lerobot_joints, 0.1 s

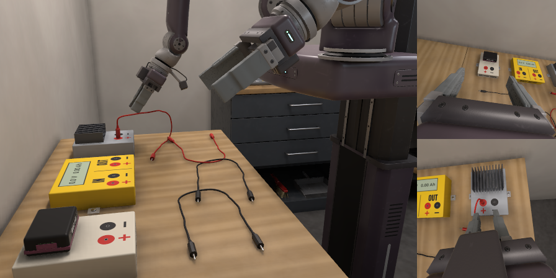R joints 20 25 44 104 -33 -30 7, 463 -273 984, 57 7 -82, 12 -99 -1, 31. L joints 46 -12 46 137 128 48 7, 350 300 1137, 80 -1 -60, -3 -100 -2, 94. Torso joints 843. Base. Camera 467 794 1215, -20 -93 -30, -98 21 0
{"right_j1.pos": 20.2, "right_j2.pos": 25.2, "right_j3.pos": 44.4, "right_j4.pos": 104.1, "right_j5.pos": -32.7, "right_j6.pos": -29.7, "right_j7.pos": 6.8, "right_grip.pos": 33, "left_j1.pos": 46.1, "left_j2.pos": -12.2, "left_j3.pos": 46.4, "left_j4.pos": 137.5, "left_j5.pos": 127.8, "left_j6.pos": 47.9, "left_j7.pos": 7.1, "left_grip.pos": 100, "t1.pos": 843.2, "forward.pos": 0.0, "left.pos": 0.0, "turn_left.pos": 0.0}

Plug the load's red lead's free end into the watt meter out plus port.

{"right_j1.pos": 14.3, "right_j2.pos": 23.8, "right_j3.pos": 42.5, "right_j4.pos": 104.0, "right_j5.pos": -21.6, "right_j6.pos": -18.1, "right_j7.pos": 10.4, "right_grip.pos": 33, "left_j1.pos": 46.1, "left_j2.pos": -12.2, "left_j3.pos": 46.4, "left_j4.pos": 137.4, "left_j5.pos": 127.7, "left_j6.pos": 47.9, "left_j7.pos": 7.2, "left_grip.pos": 100, "t1.pos": 843.2, "forward.pos": -0.1, "left.pos": 0.1, "turn_left.pos": 0.0}
